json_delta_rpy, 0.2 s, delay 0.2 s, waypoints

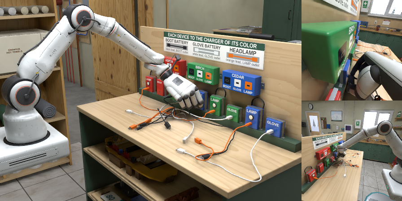R 791 -158 46, 46 -6 -88, -7 -100 3, 0, tips 24 54 155, 26 78 157, 9 64 89, -14 61 79, -31 60 72. Base. Camera -276 -1300 570, 55 78 -30, 81 -58 -2

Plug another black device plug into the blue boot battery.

{"arm": {"position": {"x": 2.5, "y": 0.2, "z": 2.2}, "rotation": {"roll": -0.2, "pitch": 4.2, "yaw": 0.0}, "thumb": {"thumb_x": 5.5, "thumb_y": 30.7, "thumb_z": -19.9}, "index": {"index_x": 6.5, "index_y": -27.7, "index_z": -19.6}, "middle": {"middle_x": 0.0, "middle_y": -0.1, "middle_z": -0.3}, "ring": {"ring_x": -0.5, "ring_y": 0.3, "ring_z": -0.8}, "little": {"little_x": -0.1, "little_y": 0.2, "little_z": -0.7}}, "base": {"forward": -0.3, "left": 0.0, "turn_left": 0.0}}
